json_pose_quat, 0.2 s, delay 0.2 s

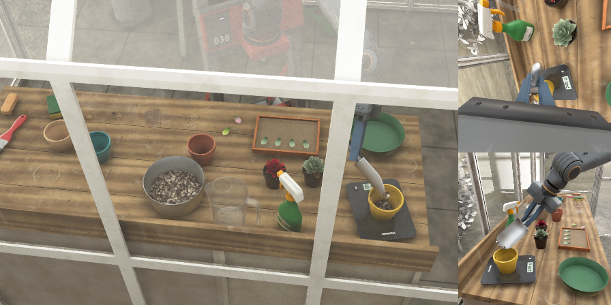R 849 -66 197, 45 -37 -81, -50 65 -57, 17. Camera 1729 -769 1522, -60 22 -77, 38 92 -4
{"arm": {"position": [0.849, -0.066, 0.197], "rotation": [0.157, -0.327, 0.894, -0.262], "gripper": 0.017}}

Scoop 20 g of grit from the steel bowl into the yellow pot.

{"arm": {"position": [0.827, -0.041, 0.176], "rotation": [0.198, -0.133, 0.955, -0.174], "gripper": 0.000}}
